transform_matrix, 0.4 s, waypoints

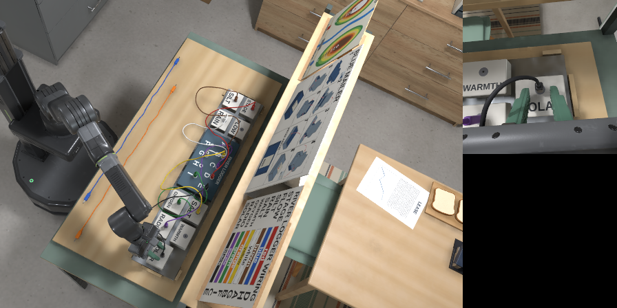R 723 -360 76, 58 -1 -81, -1 -100 0, 30. Base. Camera 859 -644 1667, -4 43 -90, 90 41 16
matrix: 0.814 -0.009 0.580 0.723 -0.008 -1.000 -0.006 -0.360 0.581 0.000 -0.814 0.076; gripper: 0.030
base: 0.000 0.000 0.000

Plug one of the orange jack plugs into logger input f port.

matrix: 0.815 -0.009 0.579 0.715 -0.008 -1.000 -0.005 -0.359 0.579 0.000 -0.815 0.088
